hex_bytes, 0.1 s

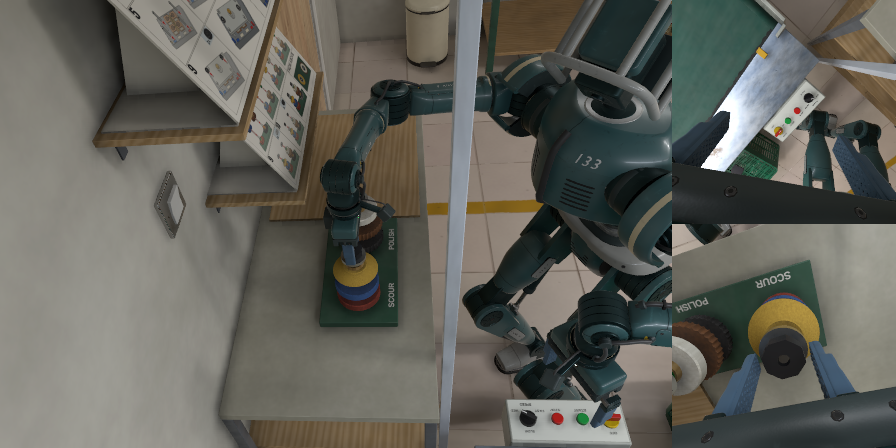R -74 910 755, 0 100 0, -12 0 -99, 53. L 284 894 413, 0 100 0, -38 0 93, 110. Base. Camera 1906, -9 74 67, 99 12 0

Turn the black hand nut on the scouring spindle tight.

8028068017FD8037DC84D800800800800800800000800800800
